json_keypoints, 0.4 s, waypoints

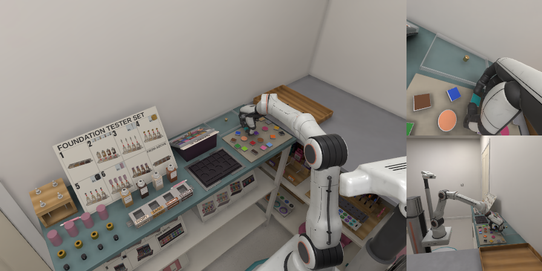R 688 -267 7, 1 -1 -100, 94 -33 1, 11, tips 24 43 155, 25 90 156, 9 62 105, -14 57 94, -30 55 85. Base. Camera -45 585 930, 60 -46 -66, -61 -79 0
{"arm": {"points": [687.0, -265.7, 127.3, 673.5, -261.8, 7.1, 702.9, -272.2, 7.5], "thumb": [24.5, 43.2, 154.6], "index": [25.1, 90.0, 156.4], "middle": [8.7, 61.6, 105.4], "ring": [-14.2, 57.2, 93.9], "little": [-30.0, 55.3, 84.8]}, "base": [0.0, 0.0, 0.000]}

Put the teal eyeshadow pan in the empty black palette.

{"arm": {"points": [688.2, -266.1, 132.9, 673.9, -261.9, 12.8, 703.6, -272.4, 13.0], "thumb": [24.1, 43.2, 154.0], "index": [24.9, 90.0, 156.4], "middle": [8.7, 62.1, 105.3], "ring": [-14.2, 56.9, 93.8], "little": [-29.5, 55.3, 84.8]}, "base": [-0.1, 0.0, 0.000]}
